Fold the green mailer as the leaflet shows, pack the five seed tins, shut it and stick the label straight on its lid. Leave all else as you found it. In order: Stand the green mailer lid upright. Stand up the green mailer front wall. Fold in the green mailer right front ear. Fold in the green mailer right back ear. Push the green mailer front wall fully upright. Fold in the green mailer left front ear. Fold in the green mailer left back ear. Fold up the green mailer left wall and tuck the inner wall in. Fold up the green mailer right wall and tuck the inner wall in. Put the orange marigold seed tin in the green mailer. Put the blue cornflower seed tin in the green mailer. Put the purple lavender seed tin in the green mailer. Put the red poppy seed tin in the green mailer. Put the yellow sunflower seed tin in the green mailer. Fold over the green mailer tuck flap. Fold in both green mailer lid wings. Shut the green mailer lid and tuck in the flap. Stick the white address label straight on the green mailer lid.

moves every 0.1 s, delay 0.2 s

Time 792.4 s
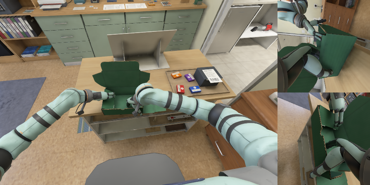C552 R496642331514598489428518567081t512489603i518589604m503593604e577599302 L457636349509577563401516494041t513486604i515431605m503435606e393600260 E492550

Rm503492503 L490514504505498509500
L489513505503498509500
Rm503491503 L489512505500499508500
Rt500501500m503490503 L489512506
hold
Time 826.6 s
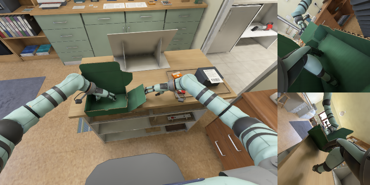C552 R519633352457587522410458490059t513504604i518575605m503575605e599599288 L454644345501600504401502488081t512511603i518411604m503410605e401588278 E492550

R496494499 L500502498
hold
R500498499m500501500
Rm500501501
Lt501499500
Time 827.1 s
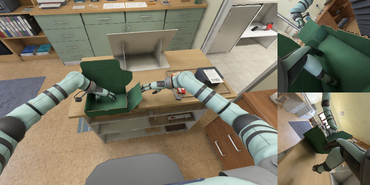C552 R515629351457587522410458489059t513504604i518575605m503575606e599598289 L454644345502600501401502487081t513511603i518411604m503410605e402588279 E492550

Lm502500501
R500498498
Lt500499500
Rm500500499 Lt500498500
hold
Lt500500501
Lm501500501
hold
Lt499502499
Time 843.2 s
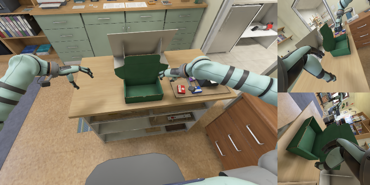C552 R541613360502593536408487538040t513514604i518566605m504566605e619566291 L432602344534594498428525435070t513502604i518419605m504419605e386585263 E492550

R516490489490530509500 L497498499
R516490489489530509500
R516489489489529509500
R516489489489529508500
R512491492492523506500
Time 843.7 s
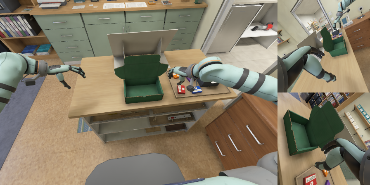C552 R550608354500599515446487583040t513513604i518566605m504566605e623564285 L428601344536593496426526438070t513502604i518419605m504419605e385584263 E492550

R505495496497511503500
R501498498
hold
hold
hold
hold
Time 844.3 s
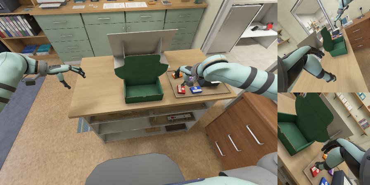C552 R553606352497600509466491593040t513513604i518566605m504566605e624562284 L428601344536593496426526438070t513502604i518419605m504419605e385584263 E492550

R501498499 L500499498
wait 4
L499498498 B500499500
L498498497 B501498500
L498499497 B502497500
L497499497 B502496500
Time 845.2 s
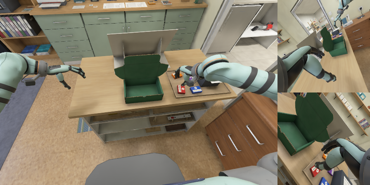C552 R553606352497600509466491593040t513513604i518566605m504566605e625562284 L428601343536593496426526438070t513502604i518419605m504419605e385584262 E492550

L495498496 B502494499
L494498494 B503493499
L494499494 B504493500
L492499494 B504492500
L490499493 B504491499
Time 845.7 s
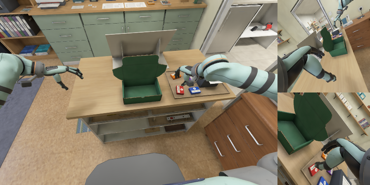C552 R553606352497600509466491593040t513513604i518566605m504566605e625562284 L425601341536593496426526438070t513502604i518419605m504419605e383584260 E492550

L490498492 B504490499
L490498492 B505489499
L490499492 B506488499
L489499492 B506488499
L488499491 B506487500
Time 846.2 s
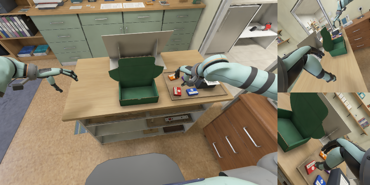C552 R553606352497600509466491593040t513513604i518566605m504566605e625562284 L420601338536593496426526438070t513502604i518419605m504419605e381583257 E492550

L487498490 B506487500
L487498490 B506486499
L486499490 B506486499
L486499489 B507485499
L486499489 B507485499
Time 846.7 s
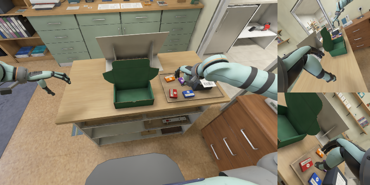C552 R553606352497600509466491593040t513513604i518566605m504566605e625562284 L413601333536593496426526438070t513502604i518419605m504419605e379582251 E492550

L486498491500499500500 B507485499
L486499490 B507485499
L486498489 B507485499
L485498488 B507485499
L486499489 B507485499
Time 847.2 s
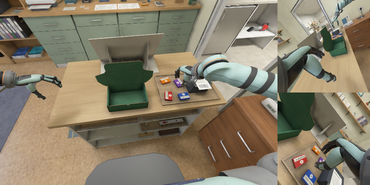C552 R553606352497600509466491593040t513513604i518566605m504566605e625562284 L405601328536593497427526437070t513502604i518419605m504419605e376580245 E492550

L486499490 B507485499
L487499490 B507485499
L487498490 B507486499
L487498490 B506486499
L487499490 B506487499
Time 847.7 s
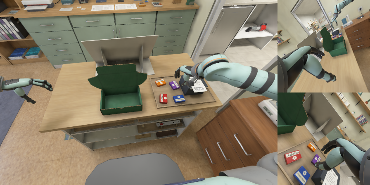C552 R553606352497600509466491593040t513513604i518566605m504566605e625562284 L397601322536593497427526437070t513502604i518419605m504419605e374578241 E492550

L488499490 B506487499
L489498491 B505488499
L490499492 B505489499
L490499492 B505489499
L491499493500499501500 B505490500
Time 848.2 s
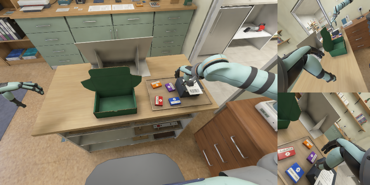C552 R553606352497600509466491593040t513513604i518566605m504566605e625562284 L390601318536593497427526437070t513502604i518419605m504419605e373576237 E492550

L492498494 B504491500
L492498494 B504492499
L494499494 B503493499
L495499495 B503494500
L495498495 B502495500
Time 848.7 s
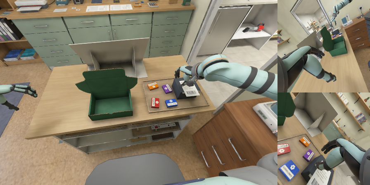C552 R553606352497600509466491593040t513513604i518566605m504566605e625562284 L385601315535593497427526436070t513502604i518419605m504419605e372575234 E492550

L496498496 B502497500
L498499497 B501498500
B501498500
L499499498
hold
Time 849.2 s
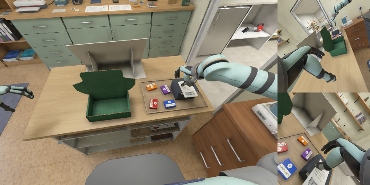C552 R553606352497600509466491593040t513513604i518566605m504566605e625562284 L383601313535593497427526436070t513502604i518419605m504419605e371575233 E492550

L501498499
hold
hold
R485503508499499500500t500497501i499503501m500503501
R469507517498499499500t500491501i499508501m500508501
R461510522497499499500t500486500i500513500m500513500
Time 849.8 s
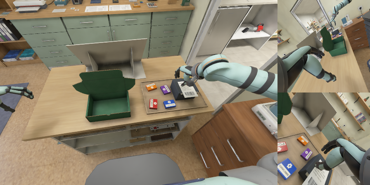C552 R553606352497600509465491593040t513513604i518566605m504566605e622564287 L383601313535593497427526436070t513502604i518419605m504419605e371575233 E492550

R457511523497499499500t500488500i500511500m500512500
R456511523497498499500
R458512522498498499500i500503500
R466520519498499499500
R475528516
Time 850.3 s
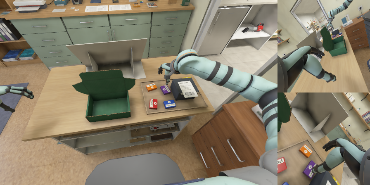C552 R530613364499600502463498593069t512499605i518580606m504580606e601574304 L383601313535593497427525436070t513502604i518419605m504419605e371575233 E492550

R489531510500500500500
R500529505
R504517501
hold
R501500499
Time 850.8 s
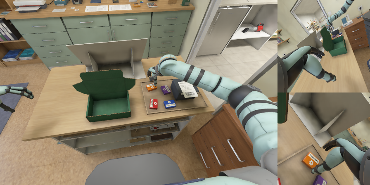C552 R522628371500600499462501593070t512498605i518581606m504581606e592582306 L383601313535593497427526436070t513502604i518419605m504419605e371575233 E492550

hold
R501501499t500502500i500498500m500498500
R501511499t500507500i500493500m500492500
R501522498t500511500i500489500m500489500
R502525498500499500500t500510500i500489500m500488500
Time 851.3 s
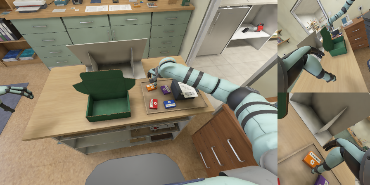C552 R522630371500600500462500593068t512499605i518579606m504580606e592583306 L383601313536593497427526436070t513502604i518419605m504419605e371575233 E492550

R502523498t500510500i500489500m500489500
R501515498t500508500i500496500m500495500
R501507499t500503500i500501500m500500499
R501502499t501504499i500496499m500498499
Rt501511498i500490498m500495498
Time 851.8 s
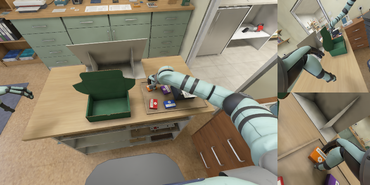C552 R522641371500600500461500592042t512511605i518566606m504566606e590588304 L383601313536593497427526436070t513502604i518419605m504419605e371575233 E492550

Rt501517497i500486498m500492499
hold
Rt501519497i499486498m500492499
hold
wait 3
R500495499
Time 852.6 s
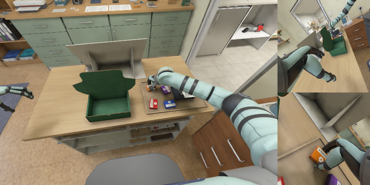C552 R522642371500600500461500592040t513512605i517564605m503564605e590588304 L383601313536593497427526436070t513502604i518419605m504419605e371575233 E492550

R496477501
R493457501
R492447497
R492447488500501500500
R490463469500506500500
R488483451500511500500e503499499
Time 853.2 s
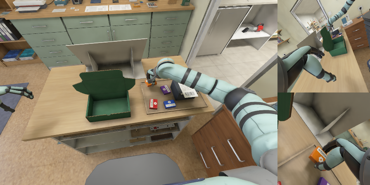C552 R519624370500600500462500592040t513511605i517564605m503564605e591580308 L383601313536593497427526436070t513502604i518419605m504419605e371575233 E492550

R486494442500512500500
R482498442499512500500
R471500450499510500500
R459501460499507500500
R449500474
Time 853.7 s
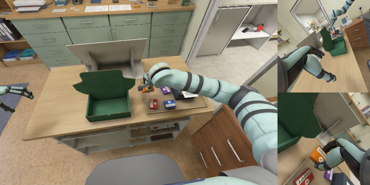C552 R510617344500600501480499598040t513511605i517564605m503564605e586584308 L383601313535593497427526436070t513502604i518419605m504419605e371575233 E492550

R443500485
R441500488
R441500489500500500500
R442500490
R443503491e444491495
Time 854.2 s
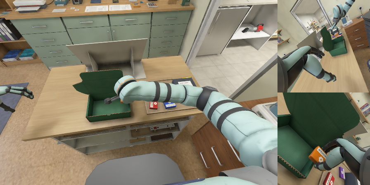C552 R481618332500600500485500599040t513511605i517564605m503564605e555587311 L383601313536593497427526436070t513502604i518419605m504419605e372575233 E492550

R451516494e454492492
R461530498
R478539503
R494542506
R501535504
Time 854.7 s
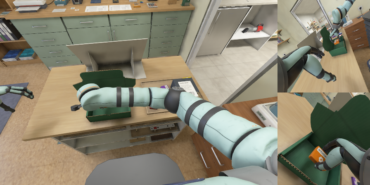C552 R454628330501600500485501599040t513511605i517564605m503564605e532586306 L384601313535593497427526436070t513502604i518419605m504419605e372575233 E492550

R503525502
R502513501
hold
hold
hold
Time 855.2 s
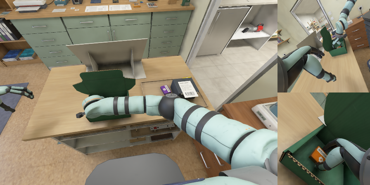C552 R453642331500600500485500599040t513511605i517564605m503564605e531589303 L383601313535593497427526436070t513502604i518419605m504419605e372575233 E492550

Rt500520496i500488498
R502498499
Rt500510499i500494499m500497499
Rt501500500i499500500m500499500
R501497499t501499500i500501500m500501500
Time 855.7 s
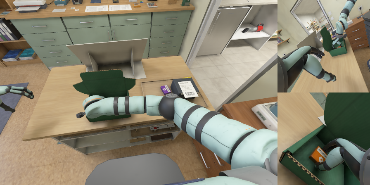C552 R453642331500600500485500599040t512511604i518564605m503564605e532589303 L383601313536593497427526436070t513502604i518419605m504419605e372575233 E492550

R501496499t501499500i500501500m500501500
R501485497t500498500i500502500m500502500e500494504
R502466494t500498500i500503500m500503500e502490507
R508455490t500493500i500509500m500509500e507492509
R518453487t500489500i500514500m500514500e513496509
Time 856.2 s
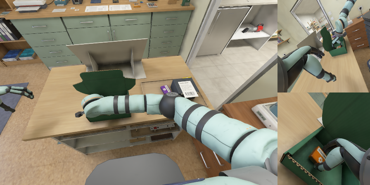C552 R453635330500600500485500599046t513508605i517567606m503567605e533587305 L383601313536593497427526436070t513502604i518419605m504419605e372575233 E492550

R532462491t500491500
R547477498
R556489502
R559494504e552504505
R559496505
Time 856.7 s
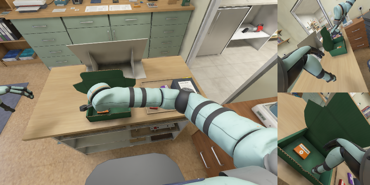C552 R472619328499600501484499599070t513498605i517580606m503580605e551589309 L384601313536593497427526436070t513502604i518419605m504419605e372575233 E492550

R559496506
R559495506
R559496505
R559497506
R560497508500499499500
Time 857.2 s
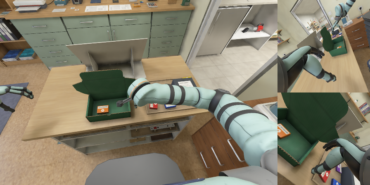C552 R504616331499600500484499599070t512498605i517581606m503580605e582588307 L383601313536593497427526436070t513502604i518419605m504419605e372575233 E492550

R559497509500498499500
R559498509500497499500
R556503509500497500500
R552512509500498500500
R540522508
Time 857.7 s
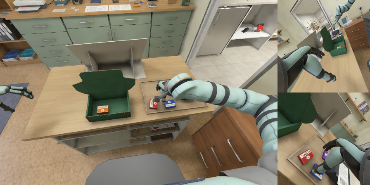C552 R535616337500600501480499598070t512498605i517581606m503580605e612578293 L383601313536593497427526436070t513502604i518419605m504419605e371575233 E492550

R522530506
R508526503
R502512500500499500500
R500502499
hold
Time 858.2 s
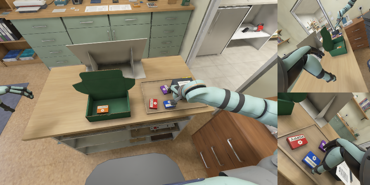C552 R546628340500600500479500598070t512498605i517581606m503581605e619579284 L383601313536593497427526436070t513502604i518419605m504419605e371575233 E492550

hold
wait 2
R501498500
hold
hold
R501499499
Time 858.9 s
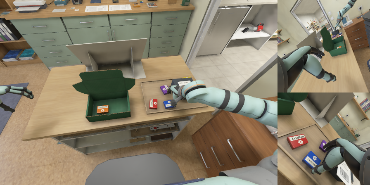C552 R546628340500600500479500598070t512498605i517581606m503581605e619579284 L383601313535593497427526436070t513502604i518419605m504419605e371575233 E492550

hold
R501501499500501500500t500502500i500498500m500497500
R501511499t500508500i500493500m500492500
R501522498500501500500t500511500i500489500m500488500
R501526498t500511500i501490500m500488500
R501524498500501500500t500510500i501490500m500489500e495511497
R501515498t500508500i500496500m500495500
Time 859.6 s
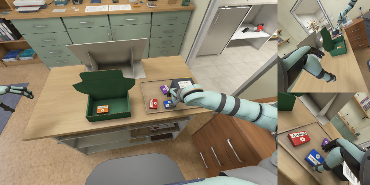C552 R546637340500600500480500598050t513508605i517570606m503569605e617584282 L383601313535593497427526436070t513502604i518419605m504419605e371575233 E492550

R501506498t500498500i500495500m500500499
R501502499t500502499i500497499m500498499
Rt501510499i500493499m500495499
Rt501518497i499490498m500493499
Rt501519497i499489498m500493499
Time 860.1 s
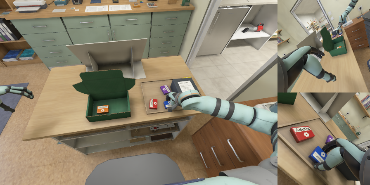C552 R546642339500600500481500598041t513511604i518565605m503565605e617585282 L383601313536593497427526436070t513502604i518419605m504419605e371575233 E492550

Rt501520497i500487498m500492499
Rm500491498
hold
Rt501520496
hold
R500496499
R497478497
R493458495
R490448494
R485447496
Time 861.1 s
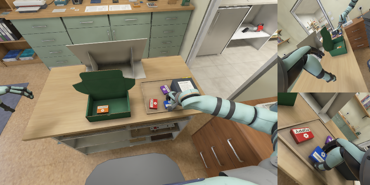C552 R545635339500600500481500598040t513512605i518564605m503564605e617582284 L383601313535593497427526436070t513502604i518419605m504419605e371575233 E492550

R468463497500501500500
R451482498499502500500
R443493499499502500500
R442497498500502500500
R442498496
